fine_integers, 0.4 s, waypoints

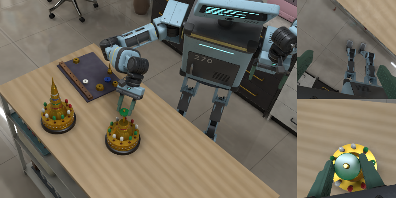R 574 -290 216, 54 -4 -84, -7 -100 0, 43. L 364 234 427, 0 0 -100, 0 -100 0, 110. Base. Camera 1525 57 1356, -67 -17 -72, -34 94 9
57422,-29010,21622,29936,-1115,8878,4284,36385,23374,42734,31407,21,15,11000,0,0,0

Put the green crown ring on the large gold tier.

57422,-29010,16022,30174,-1136,8185,3285,36337,23438,42633,31412,24,12,11000,-14,0,-1
